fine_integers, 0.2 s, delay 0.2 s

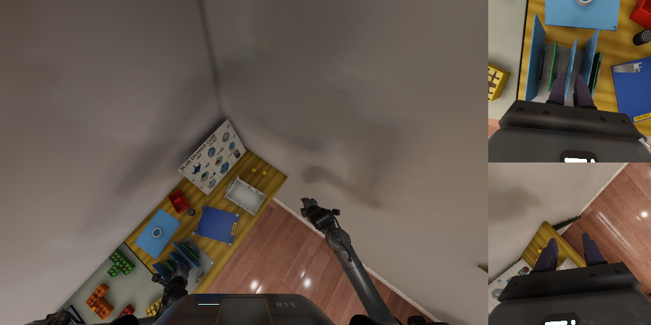R 316 -311 999, 36 -9 -93, -91 -26 -33, 48. L 27 319 925, 26 34 -91, 79 -61 0, 20. Base. Head 0 69. Camera 216 0 1846, 36 0 -93, 0 -100 0
31582,-31106,99856,-23193,18057,-5191,4781,2690,31894,92528,-25954,-12742,-5761,2033,0,0,0,0,11983

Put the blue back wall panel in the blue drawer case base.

31581,-31107,99859,-23194,18056,-5191,4781,3487,32562,90223,-25966,-12721,-5747,2033,-15,10,-4,-5,11984
